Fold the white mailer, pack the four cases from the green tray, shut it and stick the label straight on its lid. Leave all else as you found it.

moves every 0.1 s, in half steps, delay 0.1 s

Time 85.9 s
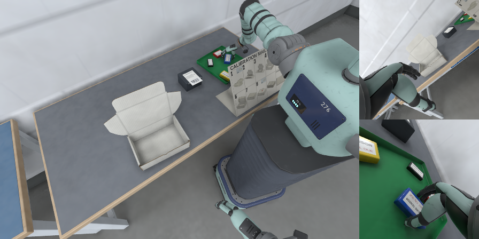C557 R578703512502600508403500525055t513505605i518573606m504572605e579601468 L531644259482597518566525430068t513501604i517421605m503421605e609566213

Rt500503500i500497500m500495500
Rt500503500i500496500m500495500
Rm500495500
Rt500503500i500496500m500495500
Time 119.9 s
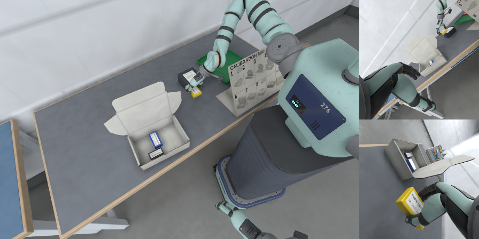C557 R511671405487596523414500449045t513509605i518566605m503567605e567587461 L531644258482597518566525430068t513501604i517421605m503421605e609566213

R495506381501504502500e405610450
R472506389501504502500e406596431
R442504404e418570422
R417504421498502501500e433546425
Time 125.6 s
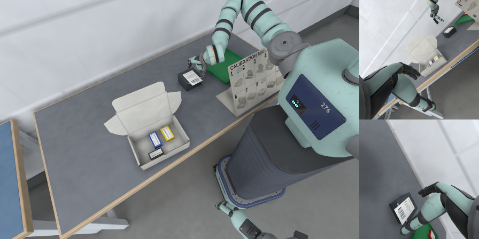C557 R515650425507598519432490573081t512491604i518585606m504587606e563584459 L531644258482597519566526430068t513501604i517421605m503421605e609566213

R506480621498548505500
R510484620498548505500
R513488621498550505500
R521498619498550505500
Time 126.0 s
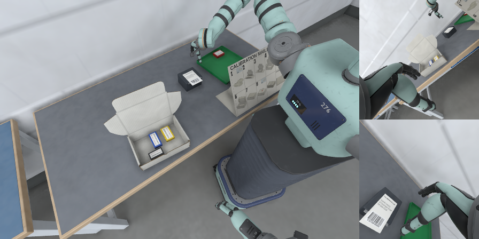C557 R516647452509599514464490593081t512491604i518585606m504587606e577576461 L531644258482597519566526430068t513501604i517421605m503421605e609566213

R532510615498550505500
R543522609498550505500
R553534599499548503500
R561546592499546503500
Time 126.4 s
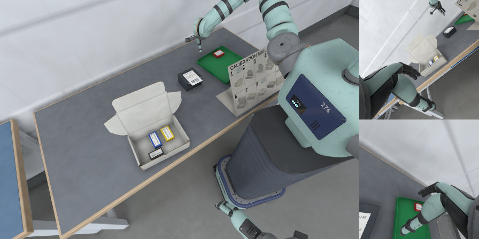C557 R524651476510599508501492600081t512491604i518585606m504587606e583572461 L531644258482597519566526430068t513501604i517421605m503421605e609566213

R565552587498546505500e503510505
R567552584498544505500
R566554582498544505500
R567554584499544503500
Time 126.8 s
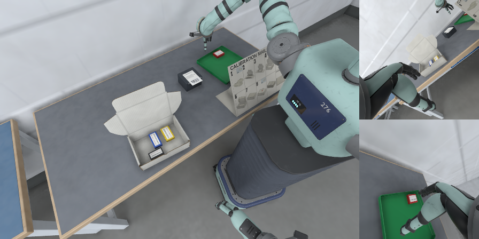C557 R538662495509600503535495593081t512491604i518585606m504587606e584573462 L531644258482597519566526430068t513501604i517421605m503421605e609566213

R567554584499544503500
R566554582498544505500
R566554582498544505500
R568554581499544503500
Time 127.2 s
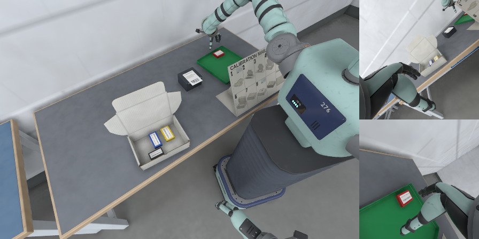C557 R552675513506600498565498576081t512491604i518585606m504588606e578579463 L531644258482597519566526430068t513501604i517421605m503421605e609566213

R568552581499544503500
R547536559499530503500
R520514523501512502500
R505500502
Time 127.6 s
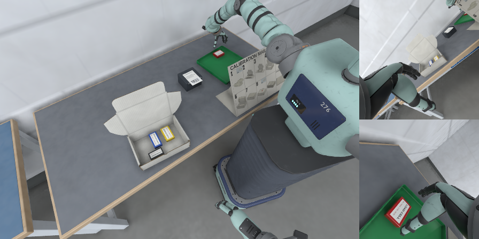C557 R563685528503600495582500557081t512491604i518585606m504588606e570594464 L531644259482597518566525430068t513501604i517421605m503421605e609566213

hold
hold
hold
hold
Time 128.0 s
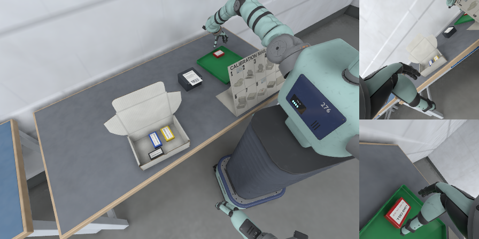C557 R563684528503600496583500556081t512491604i518585606m504588606e570594464 L531644258482597519566526430068t513501604i517421605m503421605e609566213

R503500496
hold
hold
R504532503500498500500
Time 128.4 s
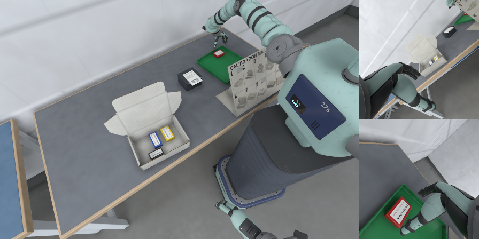C557 R563685527503600496582500557081t512491604i518585606m504588606e570594464 L531644258482597518566525430068t513501604i517421605m503421605e609566213

R505568504
R504578503
R503570501t500505501i500500499m500498500
R503548501t500508501i500498500m500496500
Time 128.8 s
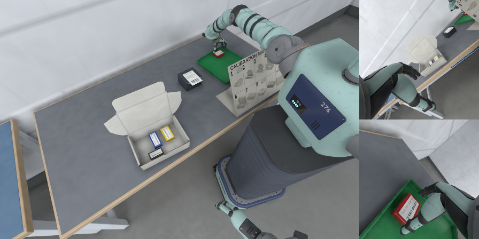C557 R564699528503600495582500557081t512491604i518585606m504588606e567606464 L531644258482597518566525430068t513501604i517421605m503421605e609566213

R502524499i500498500m500496500
R503508498t500505500i500503499m500496500
Rt500499500i500506498m500496500
Rm500496500
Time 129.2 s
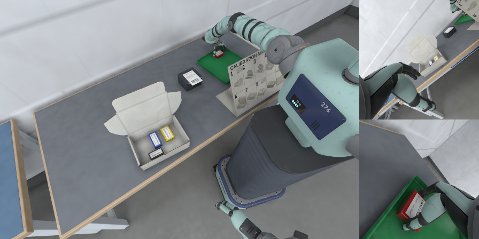C557 R564704528503600496582500557073t513497604i518582606m504583605e567614463 L531644258482597519566526430068t513501604i517421605m503421605e609566213

Rm500495500
Rm500495500
Rm500495500
Rm500499500
Rt500508501i500499500m500499500
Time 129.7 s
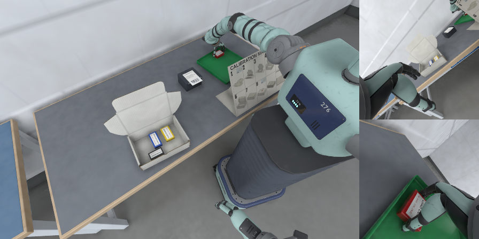C557 R564705528503600496582500557072t513496605i518584606m504577606e567614463 L531644258482597518566525430068t513501604i517421605m503421605e609566213

Rt500516502i500494502m500496500
R502494499t500521501i500490502m500493499
R502484499
R502470499m500491499
R502448499
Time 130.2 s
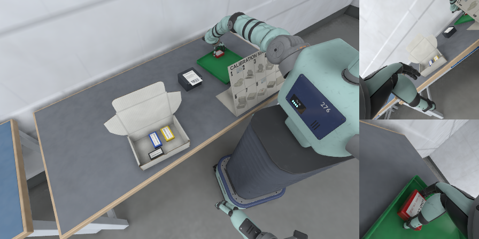C557 R564704528503600496582500557067t513500605i518581607m504578605e567613463 L531644258482597518566525430068t513501604i517421605m503421605e609566213

R502428499
R503420498
R503424498
R502452499
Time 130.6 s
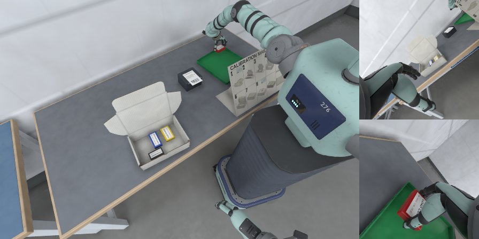C557 R564690528503600496582500557067t513500605i518581607m504578605e569599464 L531644258482597518566525430068t513501604i517421605m503421605e609566213

R502482499
hold
hold
R463486466500486500500
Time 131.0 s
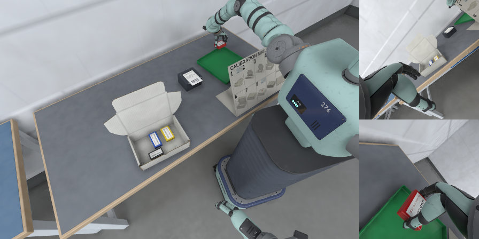C557 R564685528503600496582500557066t513500605i518581607m504578605e570595464 L531644258482597518566525430068t513501604i517421605m503421605e609566213

R423478433500472500500
R410474422500468500500
R410476422500468500500
R409476423498468501500
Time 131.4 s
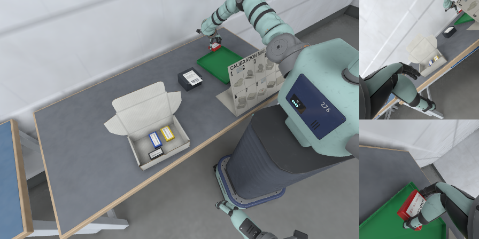C557 R550682517504600497571499570066t513500605i518581607m504578605e571588464 L531644258482597518566525430068t513501604i517421605m503421605e609566213

R410478424498468501500
R410478424498468501500
R410478424498468501500
R414478420498466501500
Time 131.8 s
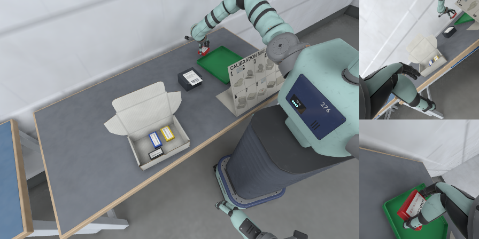C557 R527677499505600498549500587066t513500605i518581607m504578605e568587462 L531644258482597518566525430068t513501604i517421605m503421605e609566213

R422478413500462500500
R435482401501454502500
R452484394499448503500e489490492
R476490387498442501500
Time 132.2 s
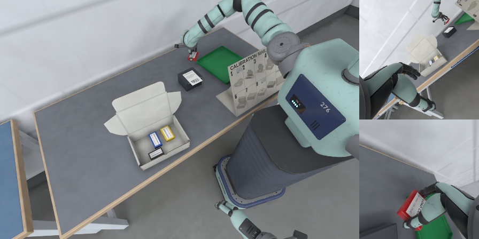C557 R511674482505600500524499597066t513500605i518581607m504578605e566587461 L531644258483597518566525430068t513501604i517421605m503421605e609566213

R495494384499438498500
R508496383499438498500
R513498385498438501500
R516500386498438501500
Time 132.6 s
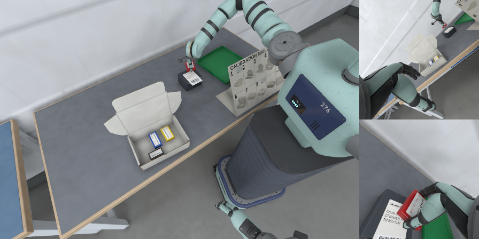C557 R508673457505600502478499598066t513500605i518581607m504578605e565585461 L531644258482597518566525430068t513501604i517421605m503421605e609566213

R519500386497438499500
R519500386499438498500
R516502386499438498500
R516502386497438499500
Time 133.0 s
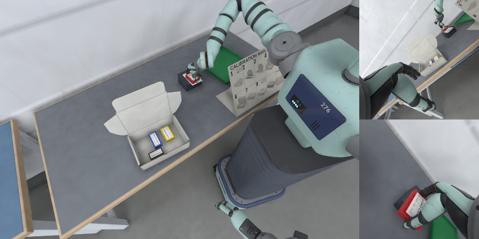C557 R511673432503600504436499576066t513500605i518580607m504578605e563587460 L531644258482597518566525430068t513501604i517421605m503421605e609566213

R519502386497438499500
R517502387499438498500
R513500385499436498500e452528472
R505500382499438498500e444526465
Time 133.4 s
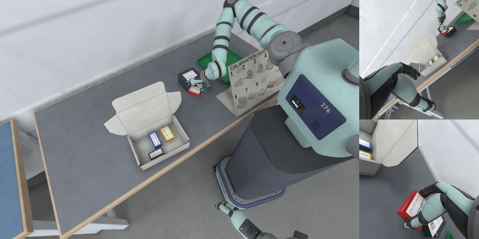C557 R514674403501600505406499533066t513500605i518580607m504578605e552594455 L531644258482597518566525430068t513501604i517421605m503421605e609566213

R495502384499442498500
R475502386497446499500
R459502390497452499500
R443500399500462500500
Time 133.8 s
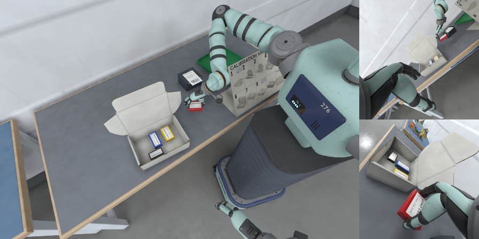C557 R511674381500600505400500495066t513500605i518580607m504578605e542599448 L531644258482597518566526430068t513501604i517421605m503421605e609566213

R433500405500468500500e445516430
R425498407497472499500t501516501i499493501m500491500
R422500410497472499500
R425510416498474501500
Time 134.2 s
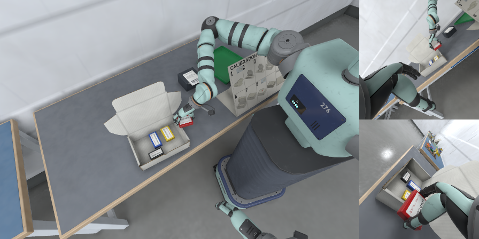C557 R496674359499600506405500469066t513500605i518580607m504578605e530603433 L531644258482597518566526430068t513501604i517421605m503421605e609566213

R435524424498478501500
R457554451498486501500
R480582481498494501500e494556464
R496596497e502562476
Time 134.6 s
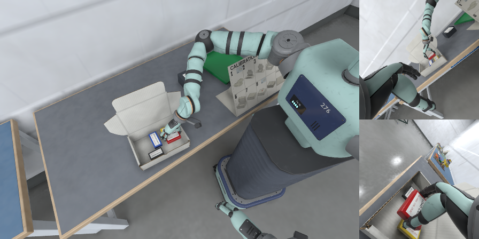C557 R482681343498600505411501454066t513500605i517580607m503578606e523609419 L531644258482597519566526430068t513501604i517421605m503421605e609566213

R502594503e507564480
R503578505e507554484
R503558505e507540487
R505530504
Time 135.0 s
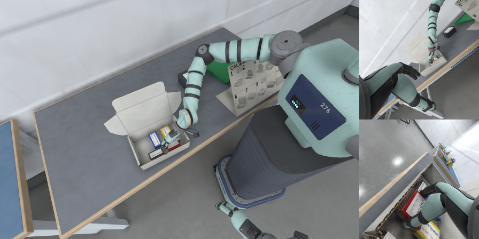C557 R481700342498600505412500453066t513500605i517580607m503578606e524621414 L531644258482597518566526430068t513501604i517421605m503421605e610566213

R502506503
Rt499516500i500495501
hold
hold
